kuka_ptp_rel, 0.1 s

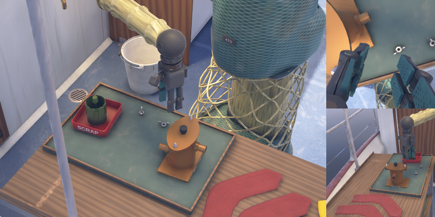R joints 109 20 89 99 109 91 -79, 671 104 1031, 0 2 -100, -38 -92 -2, 45. Torso joints 516. Camera 1635 904 2259, -53 -46 -71, -66 75 1

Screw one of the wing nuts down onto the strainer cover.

PTP_REL {A1 -1.80, A2 1.76, A3 -0.08, A4 2.48, A5 -1.76, A6 -0.66, A7 -9.70}
